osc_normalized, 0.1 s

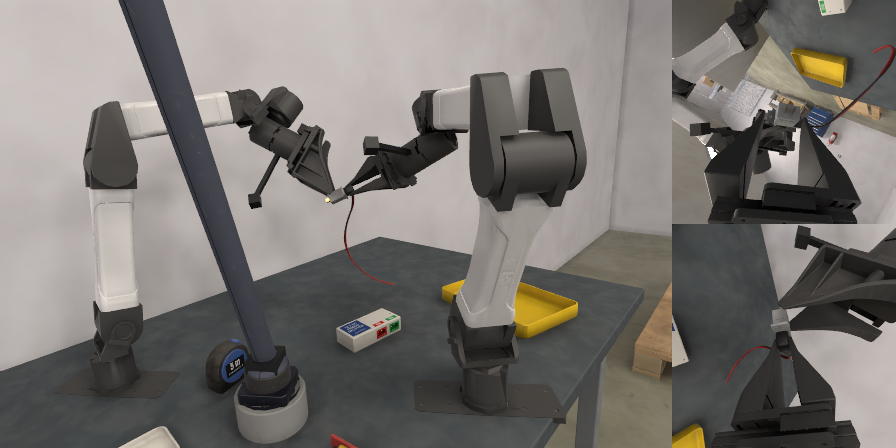R 281 -100 1082, 33 81 -49, 33 38 86, 14. L 280 -52 1078, -15 -86 -49, 93 4 -36, 46. Camera -453 -197 1195, 96 18 -24, 16 -98 -8

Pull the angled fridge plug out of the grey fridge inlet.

[0.006, 0.005, 0.009, -0.047, -0.001, 0.033, 0.90, 0.000, 0.000, 0.000, 0.000, 0.000, 0.000, -0.21]
